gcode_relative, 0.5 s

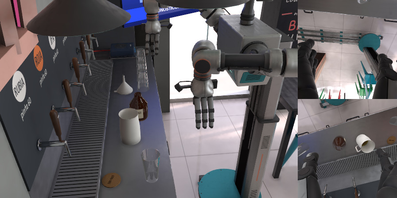R 499 -33 467, -2 8 -100, 21 97 7, 124, tips 0 -72 146, 23 101 129, 0 70 148, -23 101 129. L 381 476 410, 0 0 -100, 0 -100 0, 126, tips 0 76 145, 23 -74 147, 0 -74 147, -23 -74 147. Base. Camera 613 1325 1008, -5 -85 -53, -100 8 -4

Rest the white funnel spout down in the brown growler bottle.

T1 G91 G1 X31.0 Y-101.0 Z-58.1 A7.5 B6.1 C-23.3 S114.1
T1 M100 (thumb) 0.0 4.2 -1.9
T1 M100 (index) 0.0 0.1 0.9
T1 M100 (middle) 0.0 -3.2 -1.5
T1 M100 (ring) 0.0 0.1 0.9
